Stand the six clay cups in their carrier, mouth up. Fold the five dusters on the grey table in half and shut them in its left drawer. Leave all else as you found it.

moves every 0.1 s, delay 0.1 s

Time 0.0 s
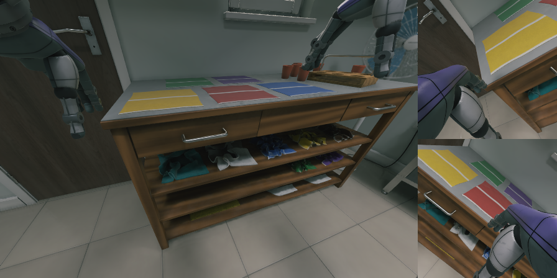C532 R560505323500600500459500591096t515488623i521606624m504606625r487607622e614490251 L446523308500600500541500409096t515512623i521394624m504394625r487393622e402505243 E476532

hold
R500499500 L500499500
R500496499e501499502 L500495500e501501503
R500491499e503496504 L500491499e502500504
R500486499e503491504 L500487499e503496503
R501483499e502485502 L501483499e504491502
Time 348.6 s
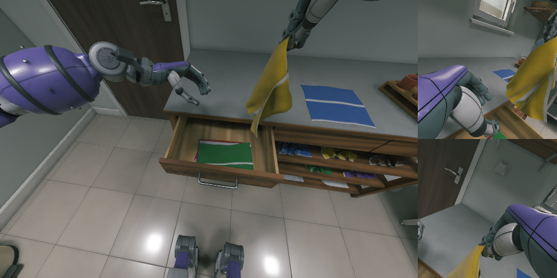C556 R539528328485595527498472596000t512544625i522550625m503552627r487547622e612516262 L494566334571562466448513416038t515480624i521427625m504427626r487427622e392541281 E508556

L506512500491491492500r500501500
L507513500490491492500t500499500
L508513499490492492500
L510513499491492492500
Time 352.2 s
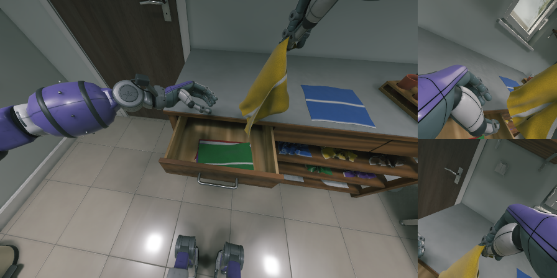C556 R539528328485595527498472596000t512544625i522550625m503552627r487547622e612516262 L501574334588538470468500405036t515479625i521428625m504427626r487428622e393548279 E508556

hold
hold
hold
hold
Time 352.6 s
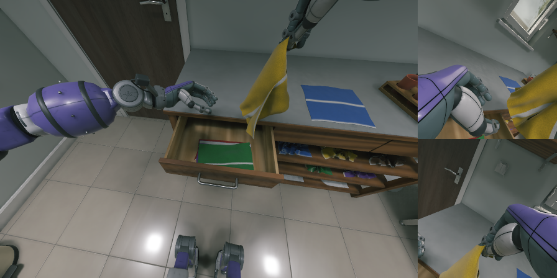C556 R539529328485595527498472596000t512544625i522550625m503552627r487547622e612516262 L501574334588538470468500405036t515479625i521428625m504427626r487428622e393548279 E508556

hold
hold
hold
R500500500500499500500
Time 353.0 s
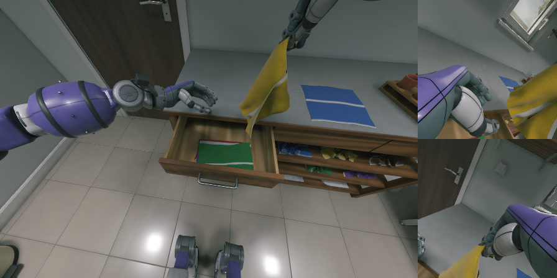C556 R539528328485595527498472596000t512544625i522550625m503552627r487547622e612516262 L501574334588538470468500405036t515479625i521428625m504427626r487428622e393548279 E508556

R500500500500494500500 L500499500
R500500499500488500500 L499498500500501500500
R500500499500485500500 L499498501500502500500
R501500500500484500500 L500498501500503499500
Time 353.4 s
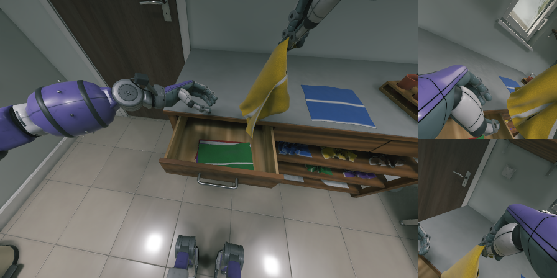C556 R539528328482595525486472595000t512544625i522549625m503552627r487547622e613517261 L501573334588537470467500406036t515479625i521428625m504427626r487428622e393548279 E508556

R500500500500483500500 L500498500500503499500
R500500500500484501500 L499498500
R500500499500484501500 L499497501500502500500
R500500499500484500500 L499498501500503500500
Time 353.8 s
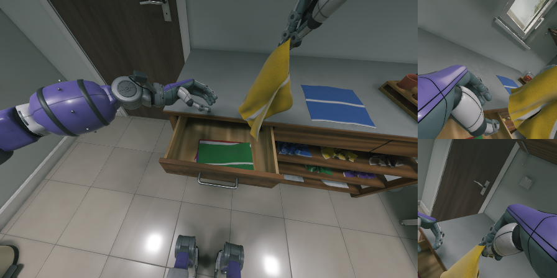C556 R538528328476595520465472589000t512545625i522549625m503552627r487547622e615520257 L500572334587537467464500407036t515479625i521428625m504427626r487428622e393550279 E508556

R500500500500484500500e501501498 L500498500
R500500500500484500500 L500498500499502500500
R500500500500484500500 L499498501500502500500
R500501500500483500500 L499499501500502500500
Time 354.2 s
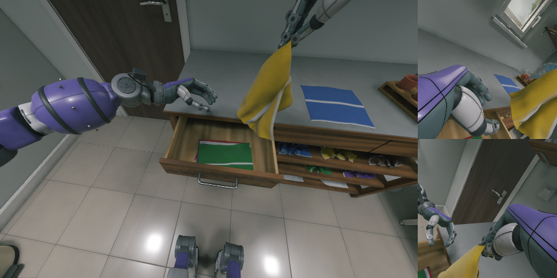C556 R538529327473595514445472579000t512545625i522549625m503552627r487547622e616521257 L500572334586537463461500408036t515479625i521428625m504427626r487428622e394550280 E508556

R500500500500483500500 L499498500500502499500
R500500499500484500500 L500497500500503499500
R499500499500484500500 L500498500
R499500500500484500500 L499498501499502500500
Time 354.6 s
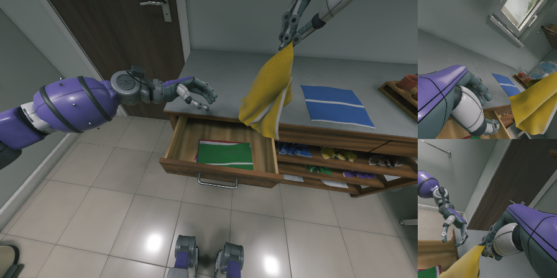C556 R538529327470595507428472564000t512545625i522549625m503552627r487547622e615524259 L500571334585536461458500409036t515479625i521428625m504427626r487428622e395551280 E508556

R499500500500483500500 L499498501499502500500
R500500500500484500500 L500497501500503500500
R500500500499484500500 L500497500
R499500500500484500500 L499497500500502500500
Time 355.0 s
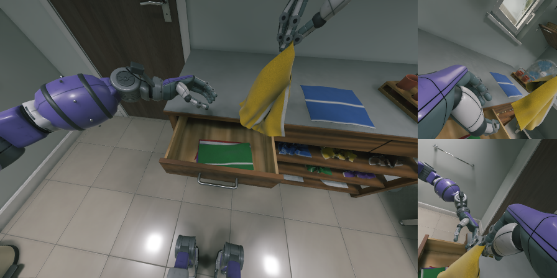C556 R538529326469595500415472545000t512545625i522549625m503552627r487547622e611526264 L500570335583536458455500411036t515479625i521428625m504427626r487428622e395552281 E508556

R499500500500484500500 L499498500500502500500
R499501499500483499500 L499498501500502499500
R499500500500484499500e489497513 L500498501500502499500
R499500500500484500500 L499498500500503500500e501498504
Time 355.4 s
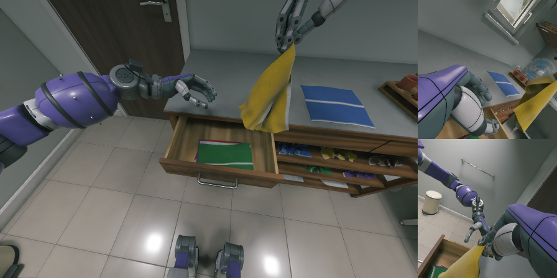C556 R537529326470595493407473523000t512545625i522549625m503552627r487547622e606527270 L499569335582535455452500412036t515479625i521428625m504427626r487428622e396552281 E508556

R499500500500484500500 L499498500500503500500
R499499500500484500500 L499498501500502500500
R499500500500484500500 L500498501499502500500
R499500500500484500500 L500497500500502500500
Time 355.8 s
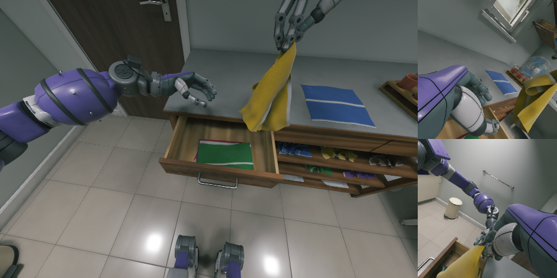C556 R537528326472595486404472501000t512545625i522549625m503552627r487547622e601525276 L499568334581535452449500414036t515479625i521428625m504427626r487428622e396551282 E508556

R499500499500484499500 L500498500500502499500
R499500499500484499500 L499498500500502499500
R499500499500483500500 L499498501500502500500
R499500500500484500500 L499498501500502500500
